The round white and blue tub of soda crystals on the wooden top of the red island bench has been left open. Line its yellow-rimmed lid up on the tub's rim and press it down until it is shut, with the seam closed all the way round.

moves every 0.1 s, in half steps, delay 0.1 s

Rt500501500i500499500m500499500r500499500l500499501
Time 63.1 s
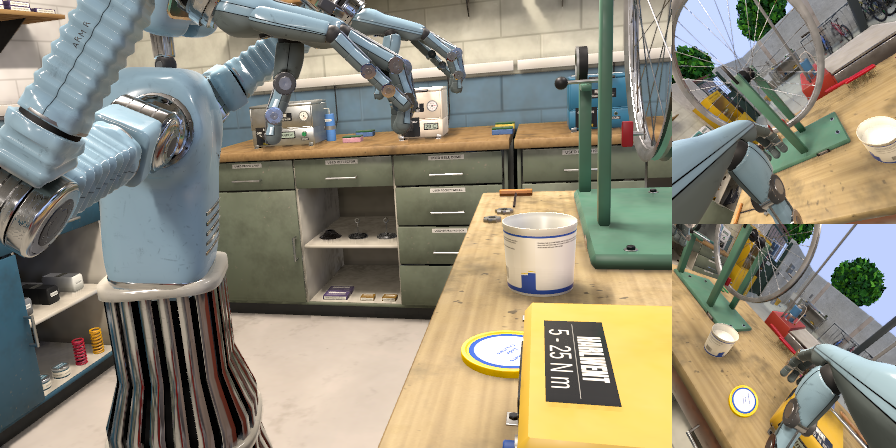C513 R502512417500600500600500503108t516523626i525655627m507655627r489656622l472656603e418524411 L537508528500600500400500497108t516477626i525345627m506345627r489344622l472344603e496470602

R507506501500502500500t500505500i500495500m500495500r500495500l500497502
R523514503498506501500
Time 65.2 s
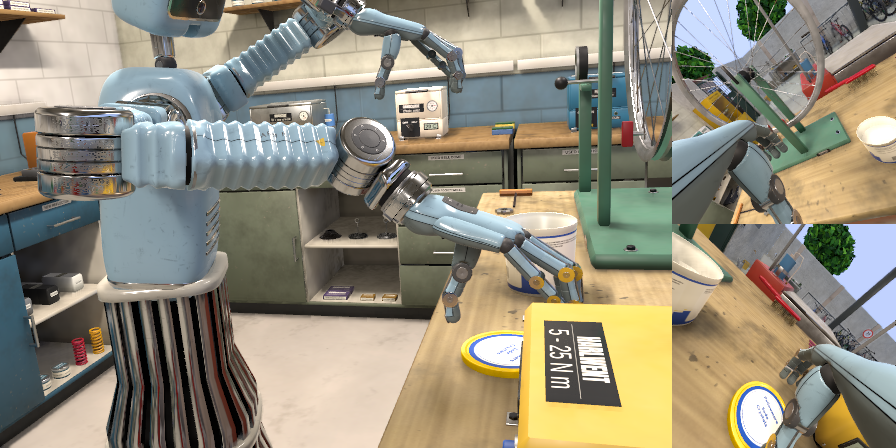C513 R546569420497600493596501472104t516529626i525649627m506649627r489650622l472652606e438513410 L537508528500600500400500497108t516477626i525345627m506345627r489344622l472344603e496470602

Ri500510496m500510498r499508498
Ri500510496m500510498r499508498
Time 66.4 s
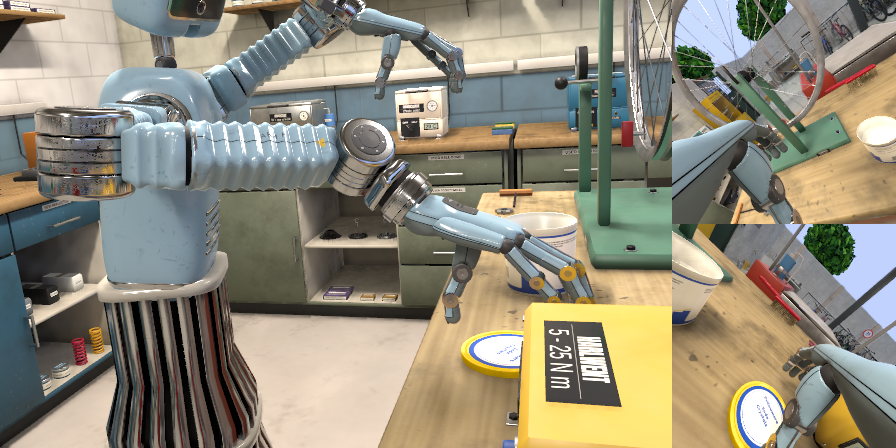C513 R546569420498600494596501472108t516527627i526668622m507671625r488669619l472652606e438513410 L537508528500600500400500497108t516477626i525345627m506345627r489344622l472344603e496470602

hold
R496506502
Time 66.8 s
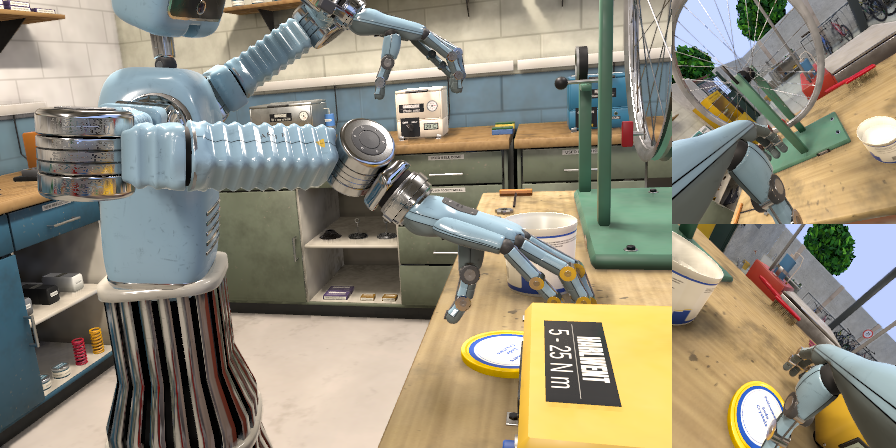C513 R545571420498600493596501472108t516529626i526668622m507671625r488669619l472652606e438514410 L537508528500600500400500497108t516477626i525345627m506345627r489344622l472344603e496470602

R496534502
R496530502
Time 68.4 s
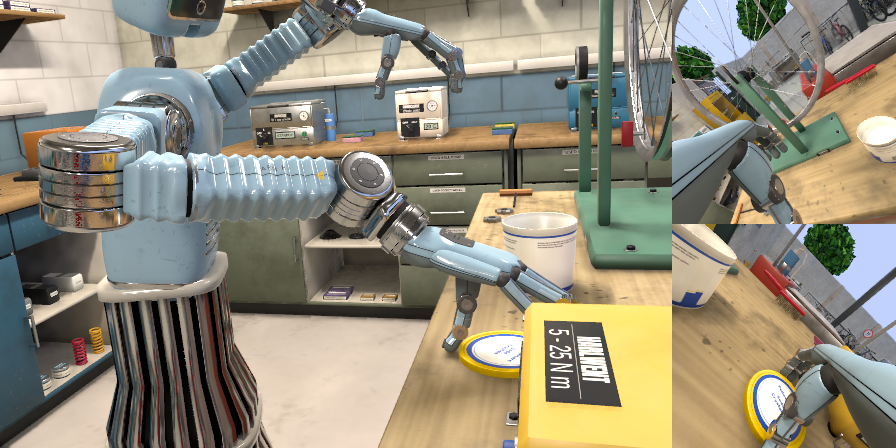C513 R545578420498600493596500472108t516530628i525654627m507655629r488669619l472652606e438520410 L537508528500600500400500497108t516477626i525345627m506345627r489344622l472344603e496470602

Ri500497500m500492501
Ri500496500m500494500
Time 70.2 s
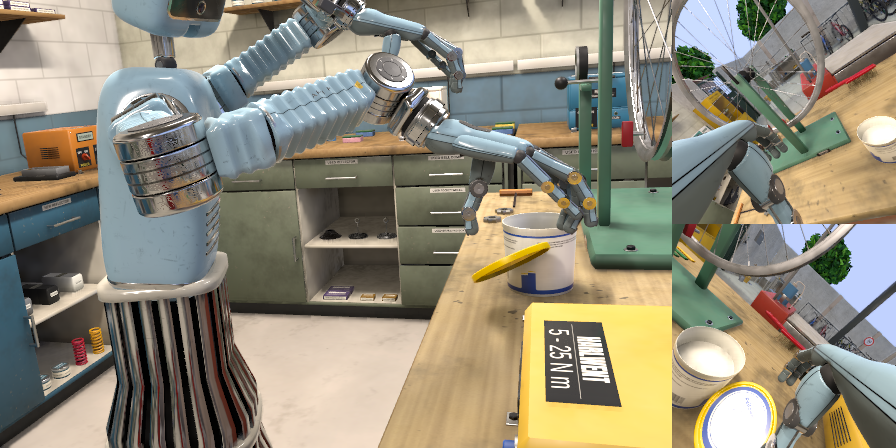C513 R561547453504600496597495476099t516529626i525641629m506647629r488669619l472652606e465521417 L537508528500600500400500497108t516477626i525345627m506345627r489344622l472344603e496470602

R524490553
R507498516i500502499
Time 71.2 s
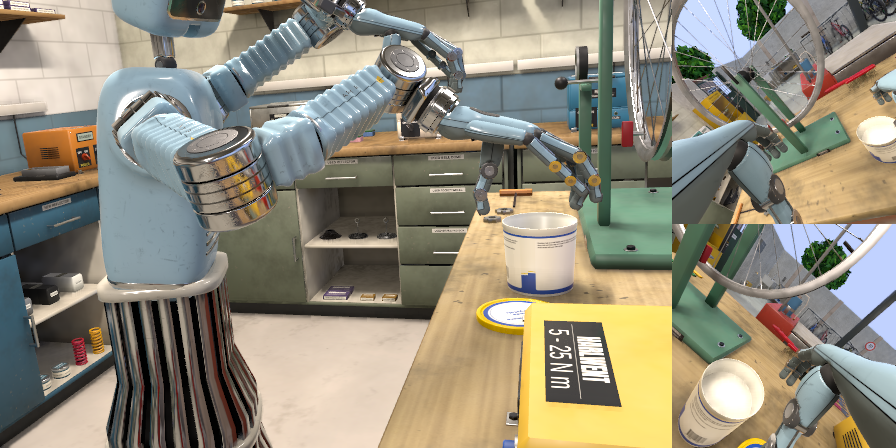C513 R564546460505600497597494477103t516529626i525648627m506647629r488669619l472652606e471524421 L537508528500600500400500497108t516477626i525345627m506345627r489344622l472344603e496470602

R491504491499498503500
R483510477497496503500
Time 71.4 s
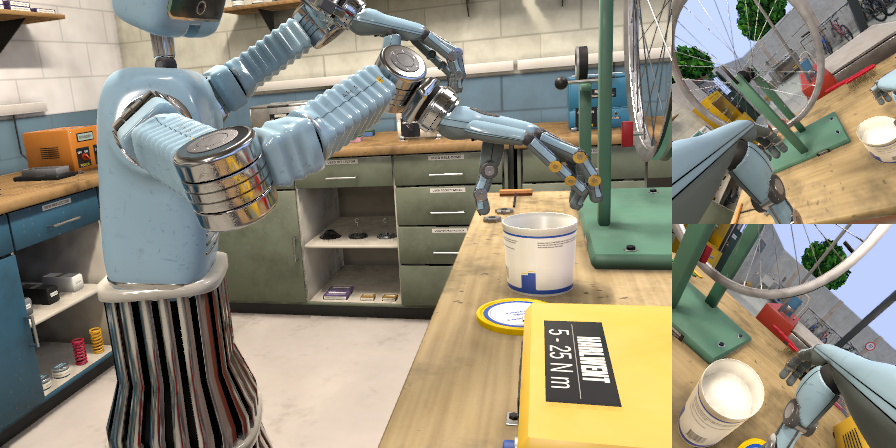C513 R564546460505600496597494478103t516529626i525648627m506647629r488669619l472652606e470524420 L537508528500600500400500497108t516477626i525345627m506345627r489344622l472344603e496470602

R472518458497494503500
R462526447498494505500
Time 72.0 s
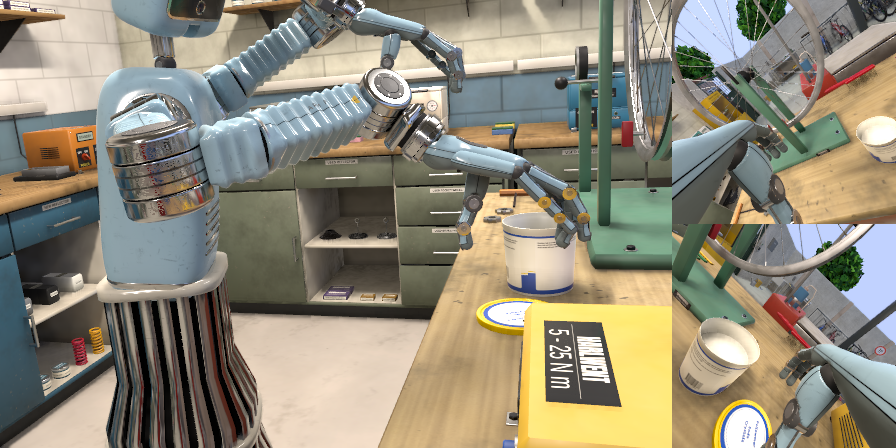C513 R555560446500600494599499485103t516529626i525648627m506647629r488669619l472652606e454520413 L537508528500600500400500497108t516477626i525345627m506345627r489344622l472344603e496470602

R500544500
R498530501498500501500
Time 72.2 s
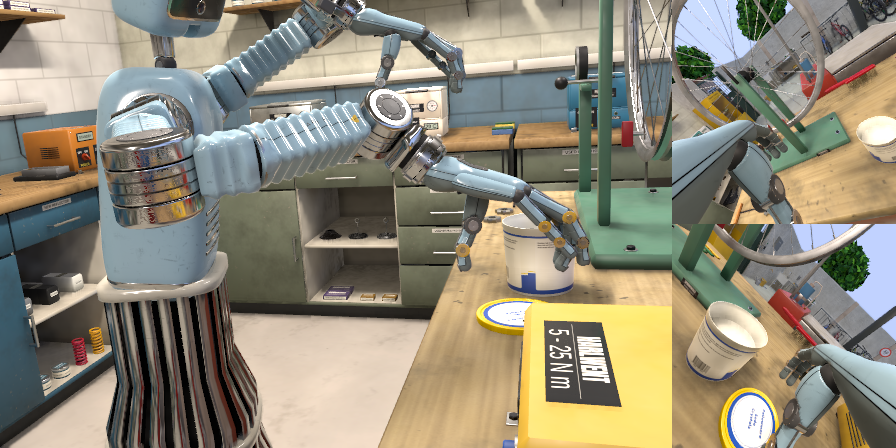C513 R555564446498600493599501486103t516529626i525648627m506647629r488669619l472652606e454523413 L537508528500600500400500497108t516477626i525345627m506345627r489344622l472344603e496470602

R498514501
hold
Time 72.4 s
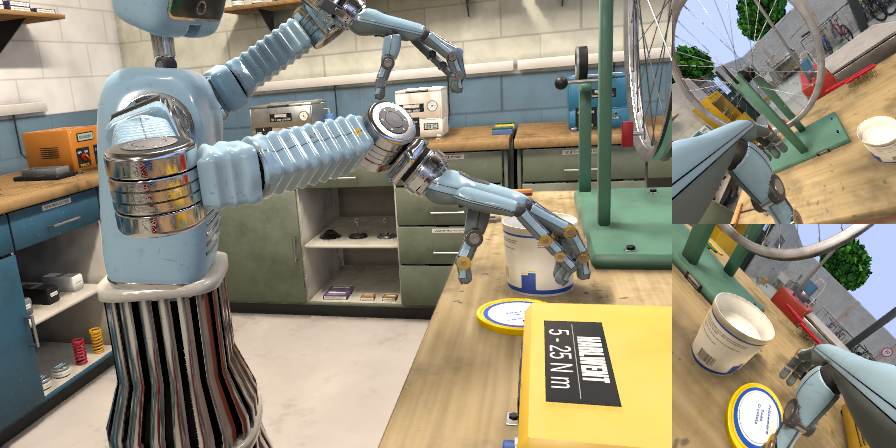C513 R555567446498600493599501486103t516529626i525648627m506647629r488669619l472652606e454524413 L537508528500600500400500497108t516477626i525345627m506345627r489344622l472344603e496470602

hold
hold
Ri500510496m500511497
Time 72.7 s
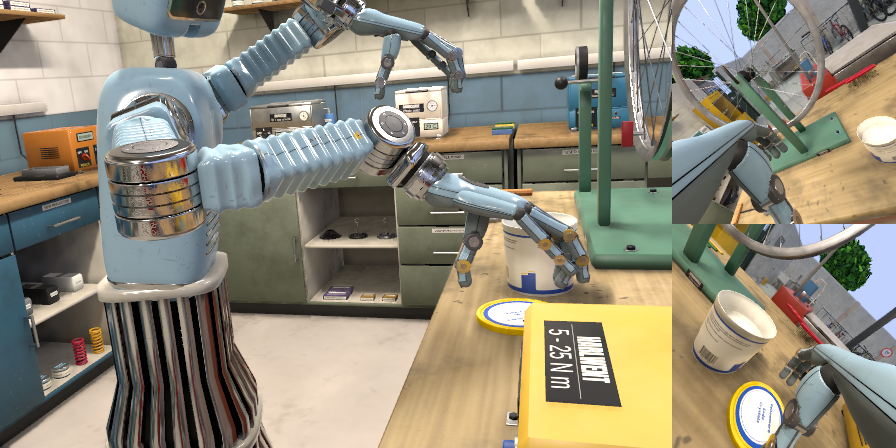C513 R555567446498600493599501486103t516529626i525648627m506647629r488669619l472652606e454524414 L537508528500600500400500497108t516477626i525345627m506345627r489344622l472344603e496470602

hold
Ri500509497m500511497
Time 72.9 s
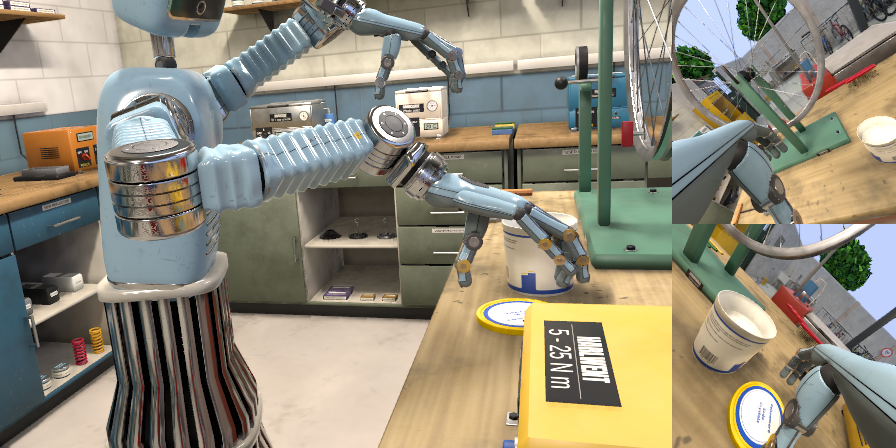C513 R555567446498600493599501486108t516529626i525657624m507656626r488669619l472652606e454524414 L537508528500600500400500497108t516477626i525345627m506345627r489344622l472344603e496470602

Ri500505499m500507499
Ri500504500m500505500
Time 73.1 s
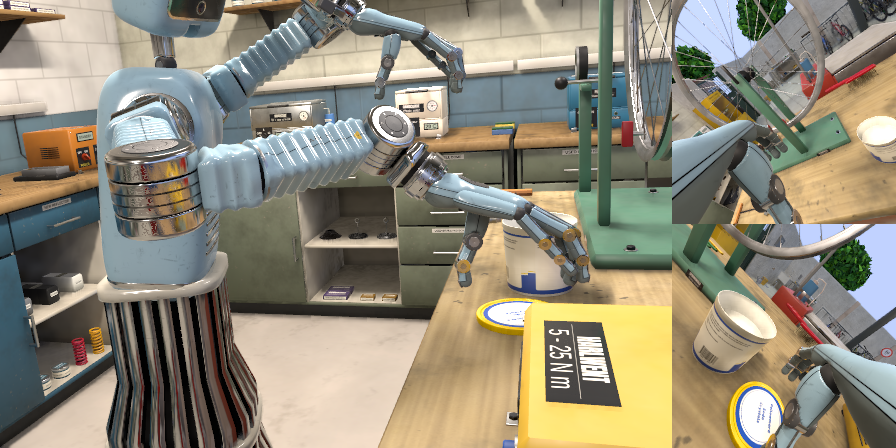C513 R555567446498600493599501486108t516529626i525660624m507660626r488669619l472652606e454524414 L537508528500600500400500497108t516477626i525345627m506345627r489344622l472344603e496470602

Ri500504499m500505500
Ri500504499m500505500
Ri500504499m500505500
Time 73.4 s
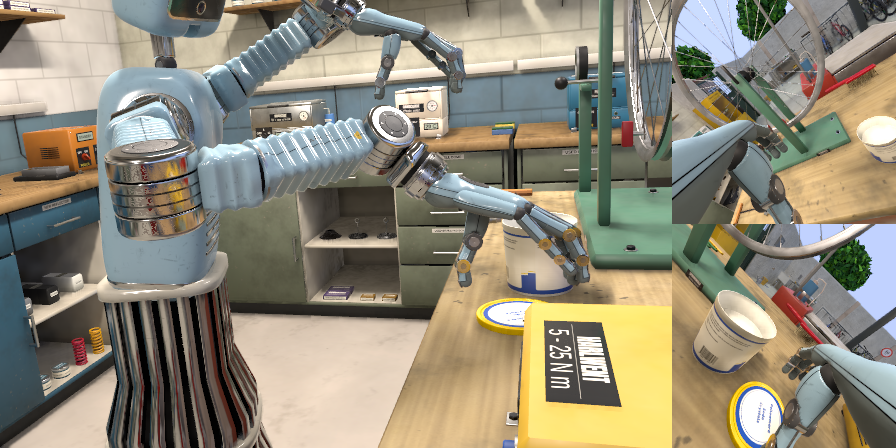C513 R555567446498600493599501486108t516529626i525663623m507664626r488669619l472652606e454524414 L537508528500600500400500497108t516477626i525345627m506345627r489344622l472344603e496470602

Ri500504499m500504500
Ri501503499m500504499
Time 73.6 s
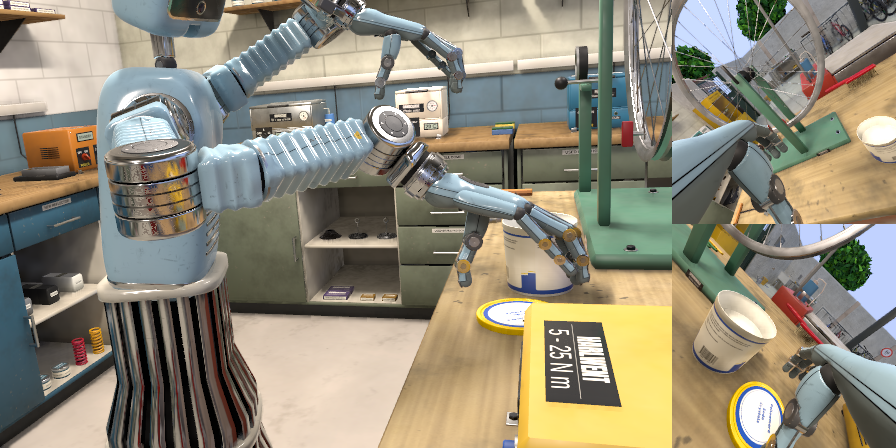C513 R555567446498600493599501486108t516529626i525666622m507668626r488669619l472652606e454524414 L537508528500600500400500497108t516477626i525345627m506345627r489344622l472344603e496470602

Ri501503499m500504499
hold
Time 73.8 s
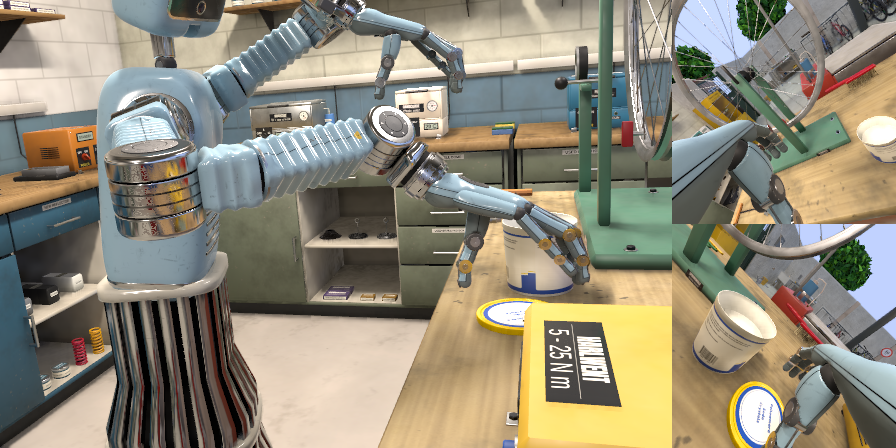C513 R555567446498600493599501486108t516527627i526668622m507670625r488669619l472652606e454524414 L537508528500600500400500497108t516477626i525345627m506345627r489344622l472344603e496470602

R500502500m500502500
R500514500
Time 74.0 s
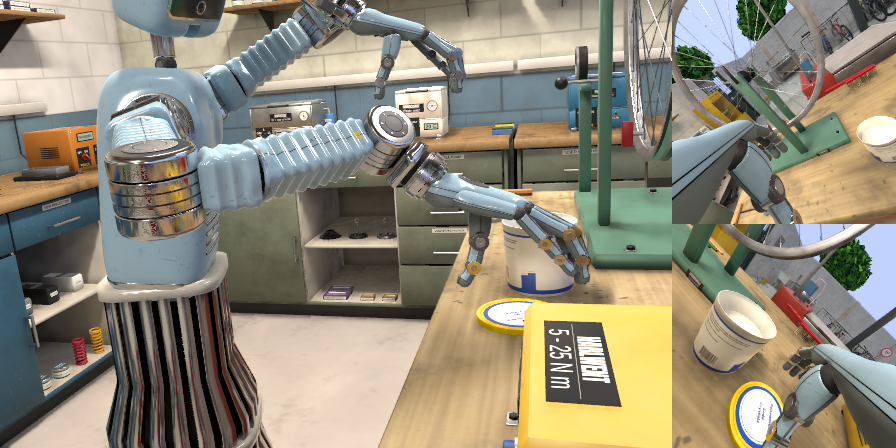C513 R555567446498600493599501486108t516528626i526668621m507671625r488669619l472652606e454524414 L537508528500600500400500497108t516477626i525345627m506345627r489344622l472344603e496470602

R498530501
R498538501
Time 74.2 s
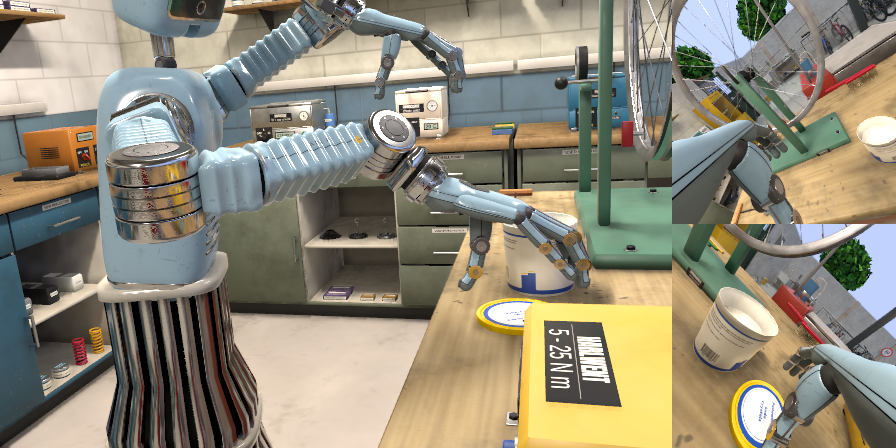C513 R555572446498600493599501486108t516529626i526668621m507672625r488669619l472652606e454526414 L537508528500600500400500497108t516477626i525345627m506345627r489344622l472344603e496470602

R500540500
R500534500
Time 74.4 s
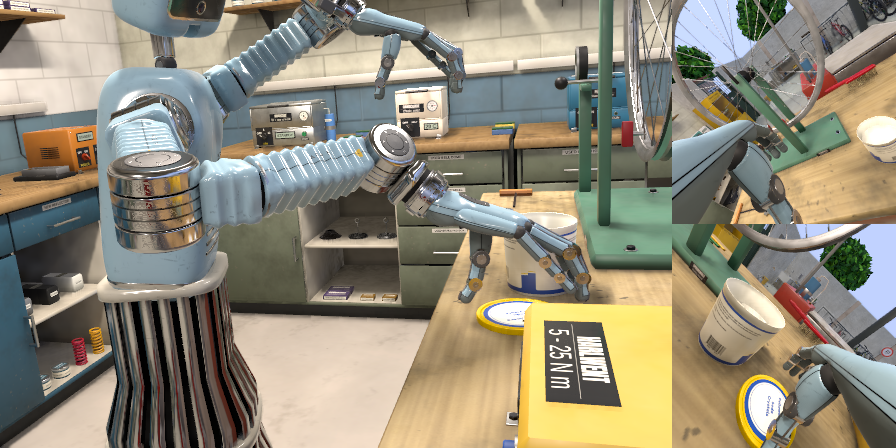C513 R555575446498600493599501486108t516529626i526668621m507672625r488669619l472652606e453529414 L537508528500600500400500497108t516477626i525345627m506345627r489344622l472344603e496470602

R499524503502500499500
hold
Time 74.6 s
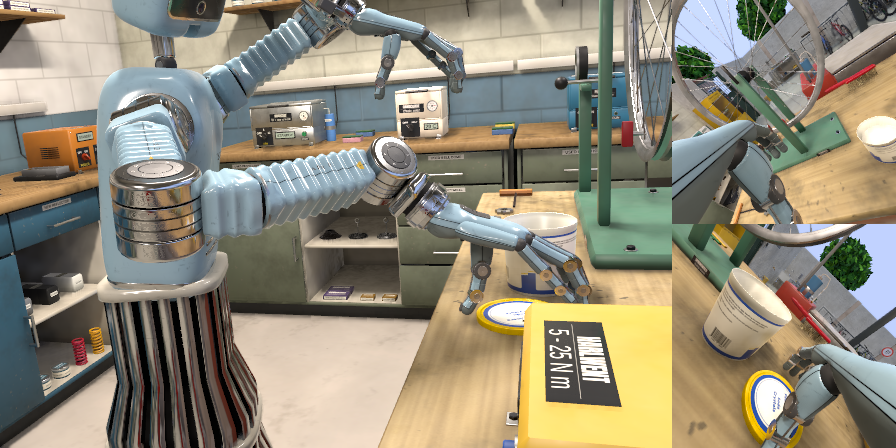C513 R555578447498600494599501486108t516529626i526668621m507672625r488669619l472652606e453531414 L537508528500600500400500497108t516477626i525345627m506345627r489344622l472344603e496470602

R500502500
hold
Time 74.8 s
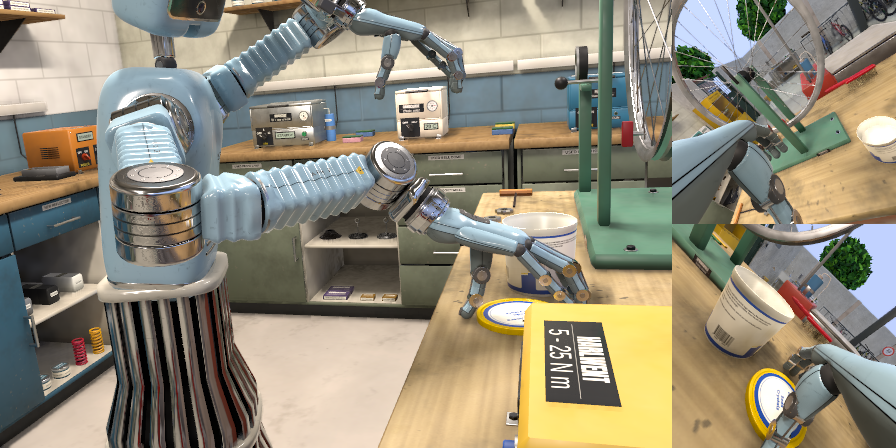C513 R555578447499600494599501486108t516529626i526668621m507672625r488669619l472652606e453531414 L537508528500600500400500497108t516477626i525345627m506345627r489344622l472344603e496470602

hold
Ri499490505m500492503
Ri499489505m500489504
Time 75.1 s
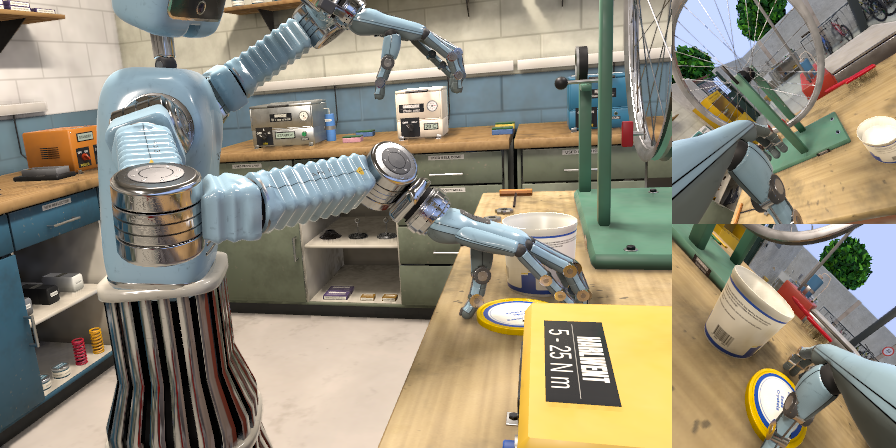C513 R555578447499600494599501486108t516529626i526663624m507668627r488669619l472652606e453531414 L537508528500600500400500497108t516477626i525345627m506345627r489344622l472344603e496470602

Ri499490505m500490504
Ri500494502m500493502
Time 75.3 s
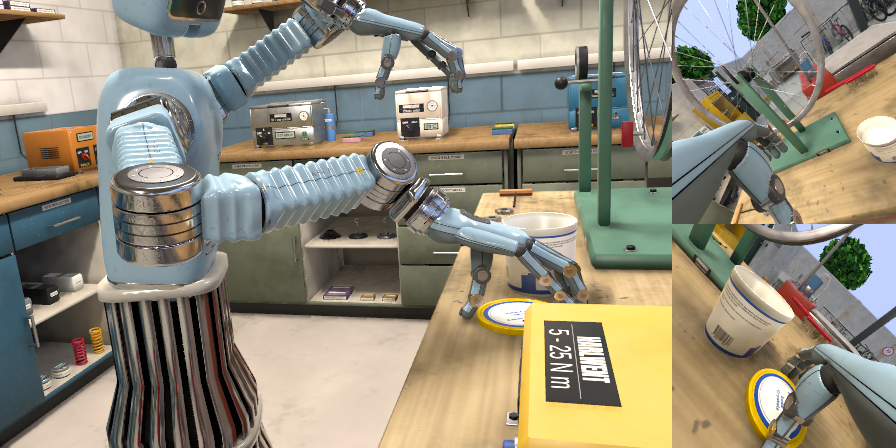C513 R555578447499600494599500486108t516529626i525657627m507662629r488669619l472652606e453531414 L537508528500600500400500497108t516477626i525345627m506345627r489344622l472344603e496470602

Ri500495501m500492502
Rm500492502
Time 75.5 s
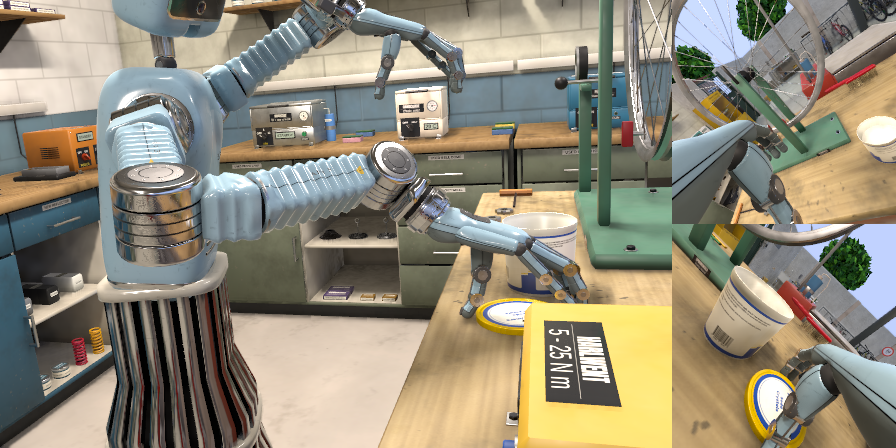C513 R555578447499600493599500486108t516529626i525654627m507659629r488669619l472652606e453531414 L537508528500600500400500497108t516477626i525345627m506345627r489344622l472344603e496470602

Ri500496500m500492502
Ri500496500m500492501
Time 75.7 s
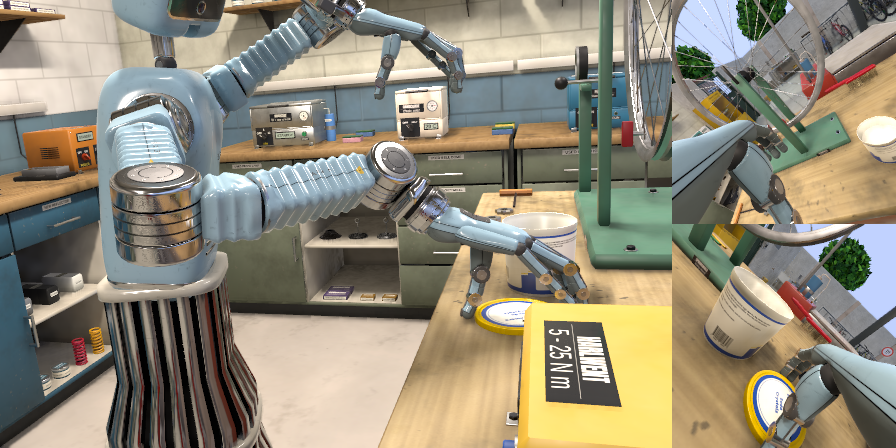C513 R555578447499600493599500486108t516529628i525654627m507656630r488669619l472652606e453531414 L537508528500600500400500497108t516477626i525345627m506345627r489344622l472344603e496470602

Ri500496501m500494501
Rm500497501
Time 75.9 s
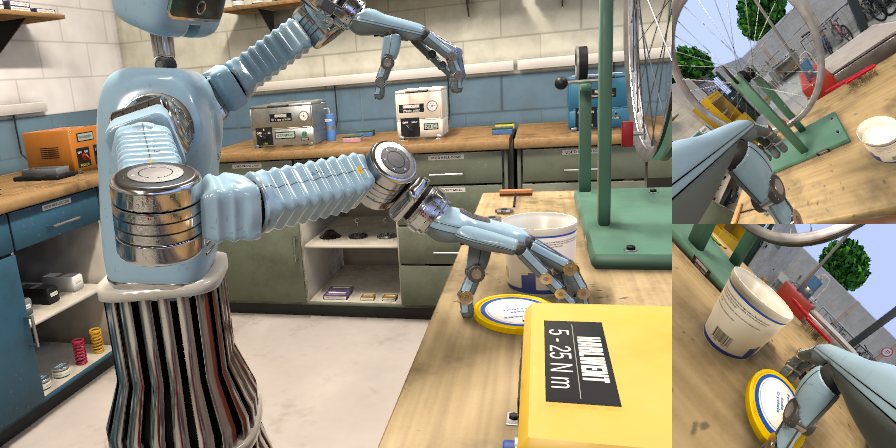C513 R555578447499600493599500486108t516528626i525652627m506653630r488669619l472652606e453531414 L537508528500600500400500497108t516477626i525345627m506345627r489344622l472344603e496470602

Rt500501500m500499500
hold
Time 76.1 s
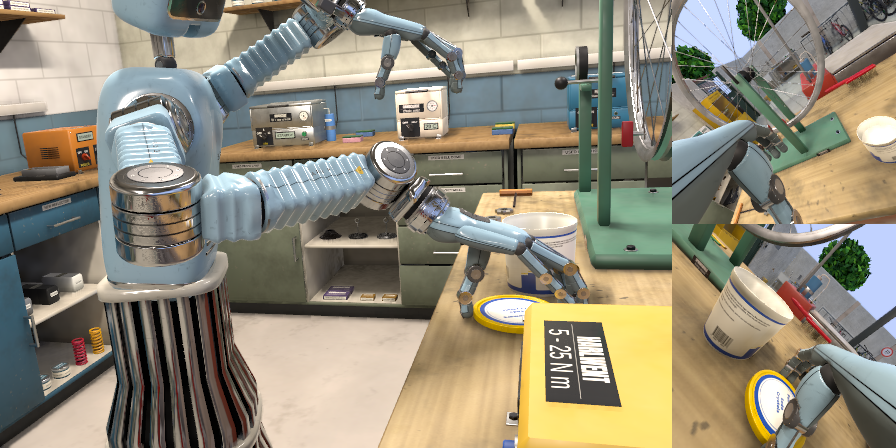C513 R555578447499600493599500486108t516528626i525652627m506653630r488669619l472652606e453531414 L537508528500600500400500497108t516477626i525345627m506345627r489344622l472344603e496470602

R498500501
R498490501
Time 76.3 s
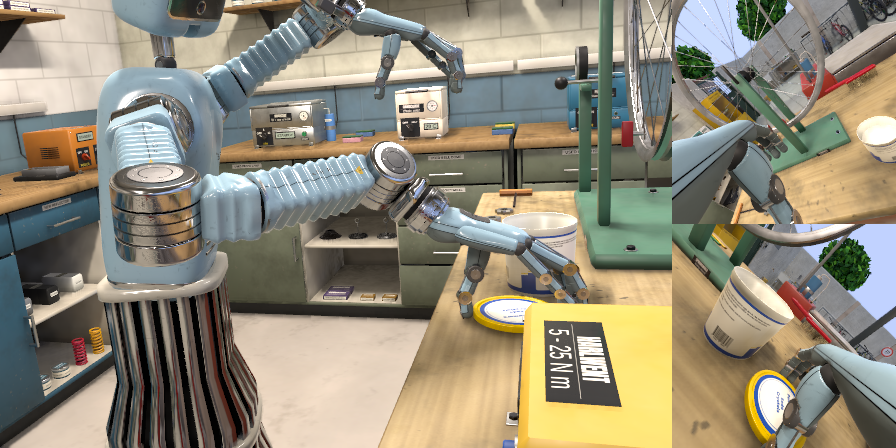C513 R555578447499600494599500486108t516528626i525652627m506654629r488669619l472652606e453531414 L537508528500600500400500497108t516477626i525345627m506345627r489344622l472344603e496470602

R498476501
R500458500m500498500
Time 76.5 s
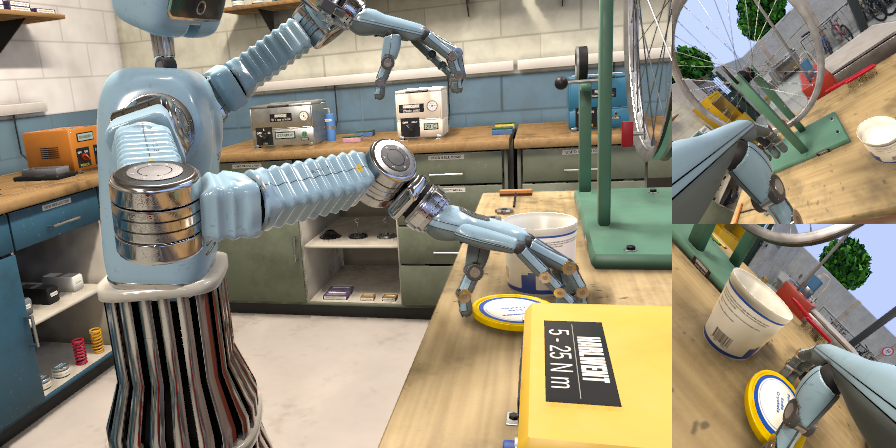C513 R555575446499600494599501486108t516528626i525652627m506653629r488669619l472652606e453529414 L537508528500600500400500497108t516477626i525345627m506345627r489344622l472344603e496470602

R500442500m500496500
R500422500501498497500e502450495
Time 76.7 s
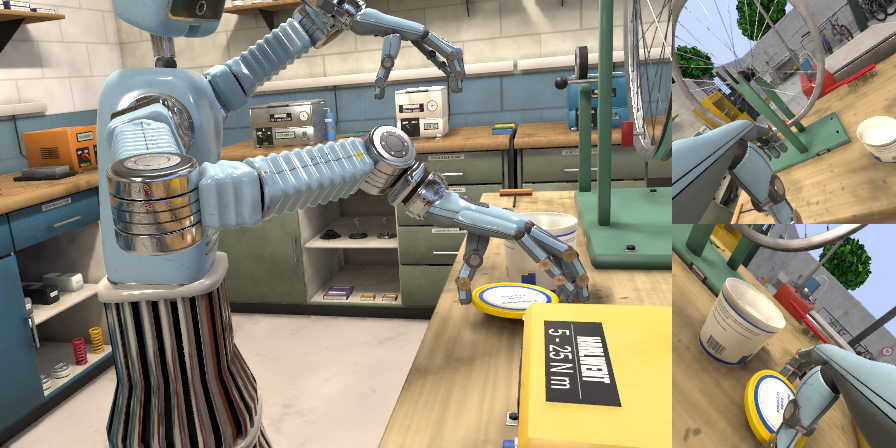C513 R555568446499600494599500486107t516528626i525652627m506652629r488669619l472652606e453526414 L537508528500600500400500497108t516477626i525345627m506345627r489344622l472344603e496470602

R501410502m500496501e499444494
R502404505503500497500m500496501
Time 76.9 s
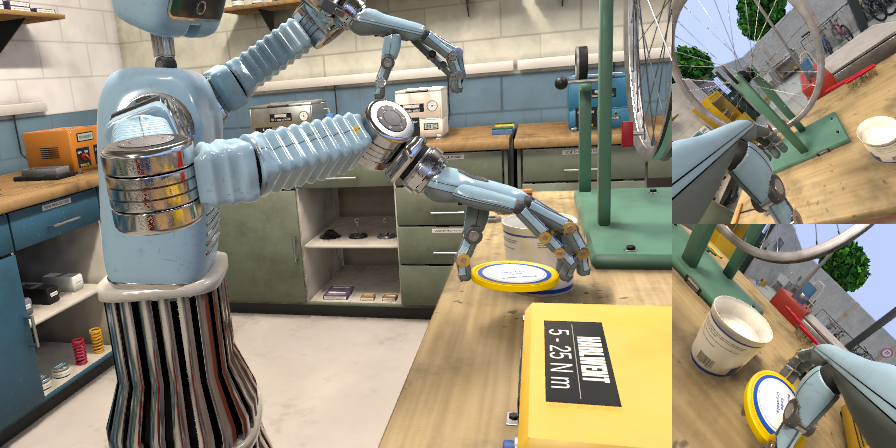C513 R555560446500600494599499487107t516528626i525651627m506652629r488669619l472652606e453519413 L537507528500600500400500497108t516477626i525345627m506345627r489344622l472344603e496470602

R507406516503500497500
R521428541502500495500
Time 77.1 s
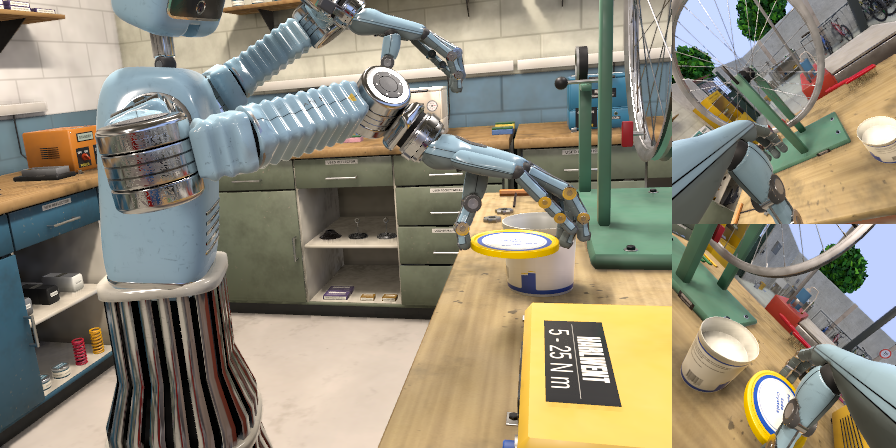C513 R556547449502600495599497486107t516528626i525651627m506652629r488669619l472652606e455516413 L537508528500600500400500497108t516477626i525345627m506345627r489344622l472344603e496470602

R536456565502500495500
R547484579502500495500
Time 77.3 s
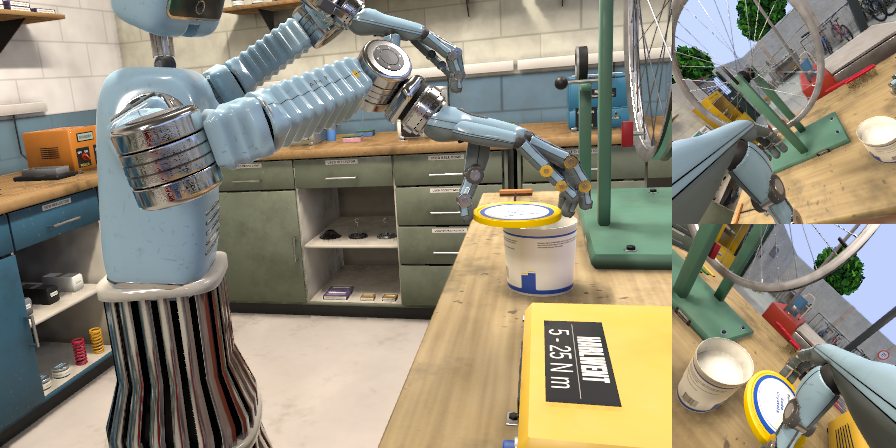C513 R560544455503600496599496486107t516528626i525651627m506652629r488669619l472652606e462518416 L537508528500600500400500497108t516477626i525345627m506345627r489344622l472344603e496470602

R549498583502500495500
R540508574504500494500
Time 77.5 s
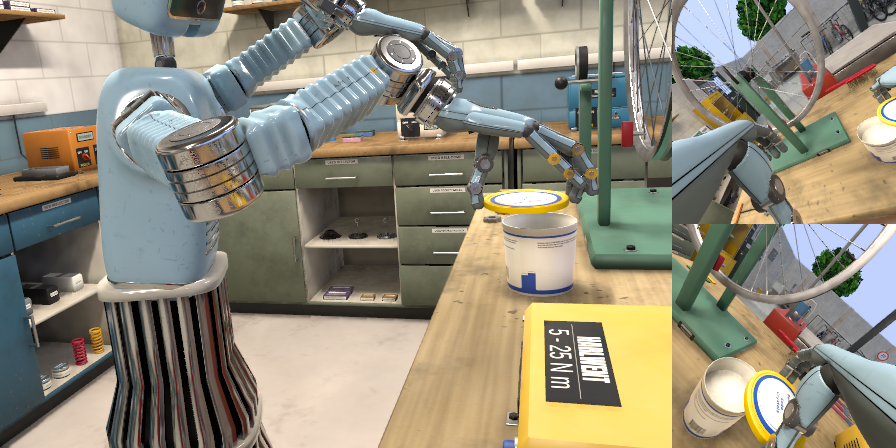C513 R567544467506600497599494486107t516528626i525651627m506652629r488669619l472652606e472523421 L537508528500600500400500496108t516477626i525345627m506345627r489344622l472344603e496470602

R531516558
R518520536503500497500
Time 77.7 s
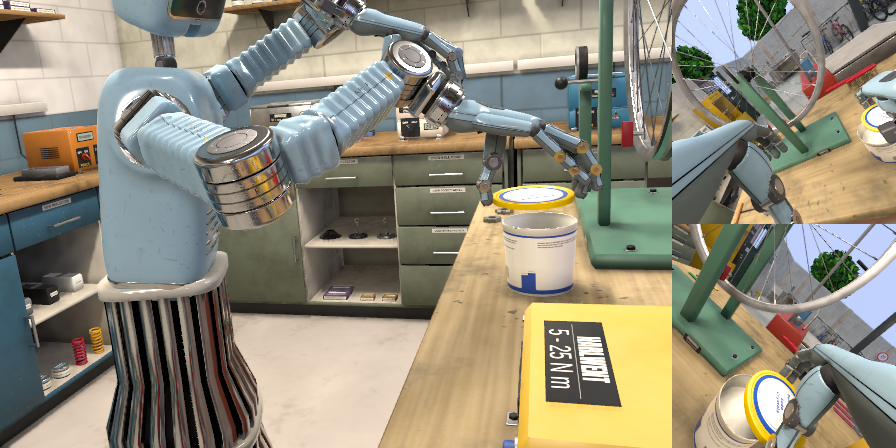C513 R570546472507600498599493486107t516528626i525651627m506652629r488669619l472652606e478526425 L537508528500600500400500496108t516477626i525345627m506345627r489344622l472344603e496470602

R509520520503498497500
R501512508
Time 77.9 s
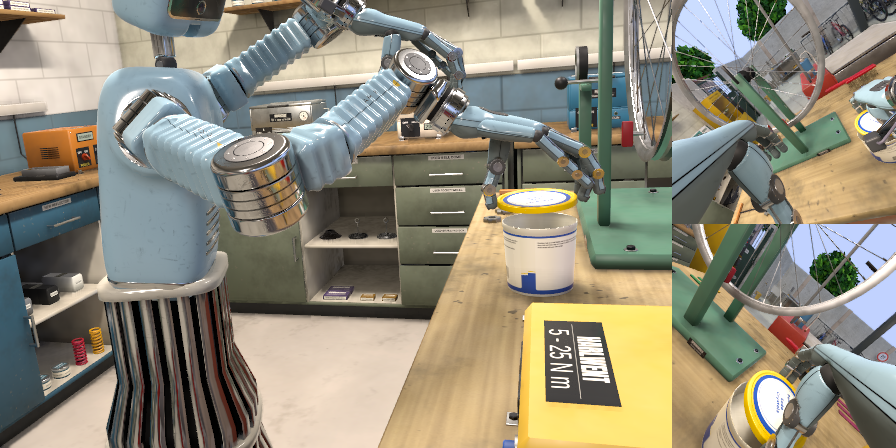C513 R571548474508600499599492486107t516528626i525651627m506652629r488669619l472652606e479528427 L537508528500600500400500497108t516477626i525345627m506345627r489344622l472344603e496470602

hold
R500500500
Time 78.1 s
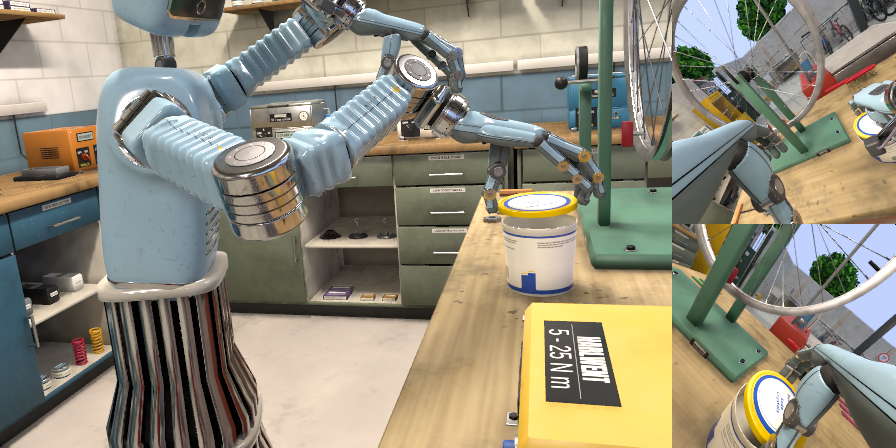C513 R571548474508600499599492486107t516528626i525651627m506652629r488669619l472652606e479529427 L537508528500600500400500497108t516477626i525345627m506345627r489344622l472344603e496470602

hold
R500502500499500498500
R498512501500502496500
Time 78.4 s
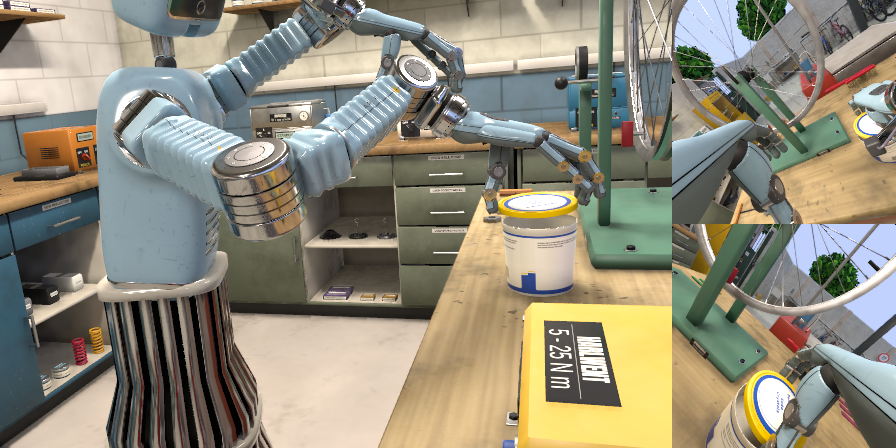C513 R571548474508600499599492486107t516528626i525651627m506652629r488669619l472652606e479529427 L537508528500600500400500497108t516477626i525345627m506345627r489344622l472344603e496470602

R496524502502502495500
R499524503
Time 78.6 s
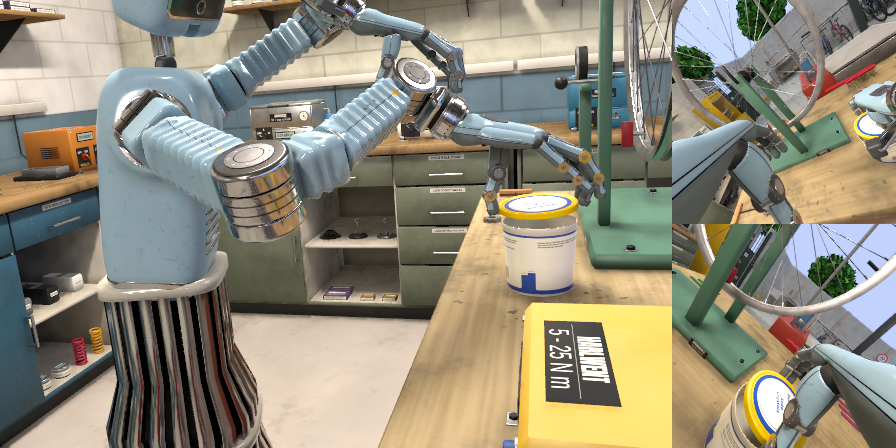C513 R571551474511599499598489485107t516528626i525651627m506652629r488669619l472652606e478531426 L537508528500600500400500497108t516477626i525345627m506345627r489344622l472344603e496470602

R501514502
R504506505
